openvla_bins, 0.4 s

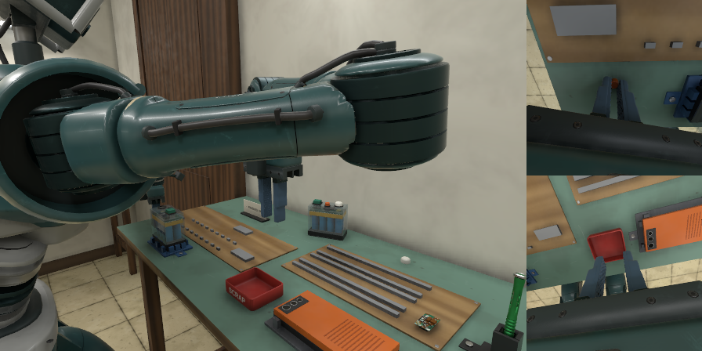R 18 68 576, 4 98 21, 62 14 -77, 27. L -331 143 978, 2 98 22, 41 19 -89, 10. Base. Camera 347, -3 -98 -21

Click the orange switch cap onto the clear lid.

128 128 128 128 128 128 62 128 121 127 128 127 128 16 128 128 128
